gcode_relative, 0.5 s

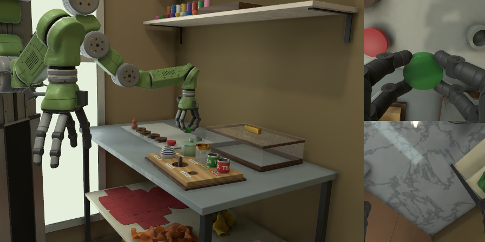R 323 -372 210, 0 0 -100, 0 100 0, 126, tips 18 -74 147, 18 74 147, -18 74 147, -18 -74 147. L 444 518 84, 0 1 -100, 72 69 1, 22, tips 19 17 145, 18 -21 145, -18 -21 145, -18 19 146. Base. Camera 706 -1048 429, -18 96 -19, 98 19 3

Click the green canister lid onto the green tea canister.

T1 G91 G1 X-0.1 Y-0.4 Z-0.1
T2 G91 G1 X45.9 Y-100.5 Z25.2 A0.0 B0.0 C0.0 S7.3
